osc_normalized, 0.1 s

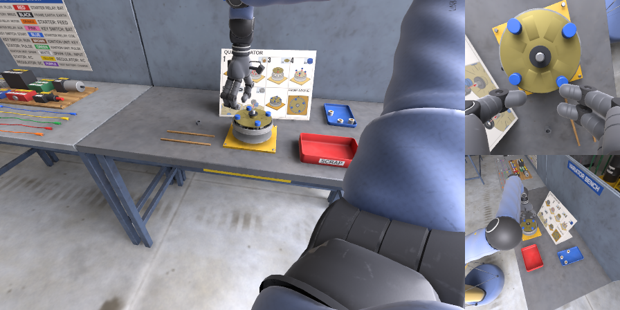R 639 -586 133, 1 1 -100, -24 97 1, 45, tips 0 -35 159, 15 33 160, -15 33 160. Base. Head -43 39. Camera 117 -66 483, 57 -53 -63, -68 -73 0

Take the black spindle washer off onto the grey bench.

[-0.089, -0.040, 0.003, -0.002, -0.008, 0.001, 0.41, 0.000, 0.000, 0.000, 0.000, 0.000, 0.000, 0.000, 0.000, 0.000, 0.000, 0.000, 0.000, 0.000, 0.000]
